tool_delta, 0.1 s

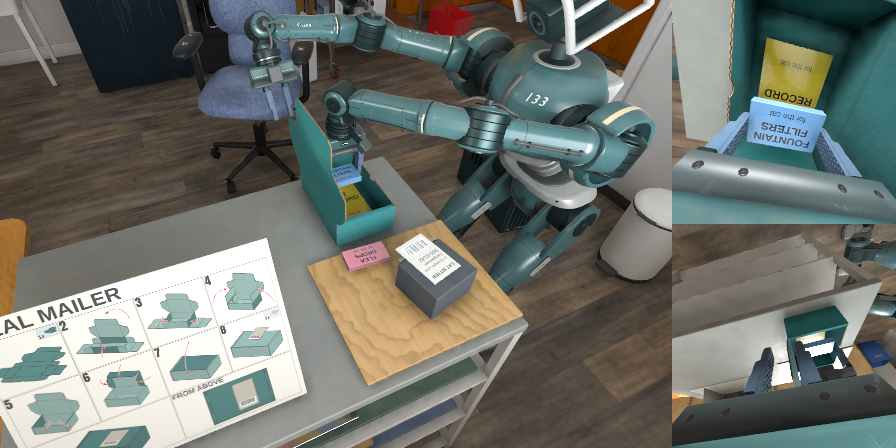R -135 581 954, 23 87 -43, 91 -4 40, 30. L 12 673 826, 0 100 1, -91 0 -41, 89. Base. Camera 757, 0 72 69, 100 0 0

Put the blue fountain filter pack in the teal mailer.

R500500500 L500501542500500500494
